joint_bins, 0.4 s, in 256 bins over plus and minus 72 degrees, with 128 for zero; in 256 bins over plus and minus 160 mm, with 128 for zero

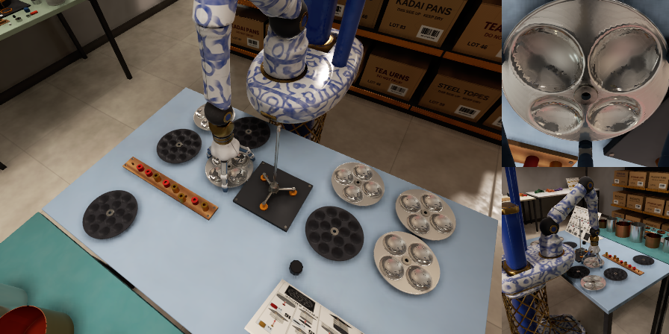R joints 3 44 0 128 7 7 -96, 400 -13 792, 0 2 -100, 6 100 2, 142, tips 0 -85 144, 75 43 143, -73 42 144. Torso joints 585. Base. Camera 783 338 1515, -48 -33 -82, -53 85 -3

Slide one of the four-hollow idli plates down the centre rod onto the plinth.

128 126 128 129 128 129 128 251 128 129 128 128 128 128 128 128 128 128 128 128 128
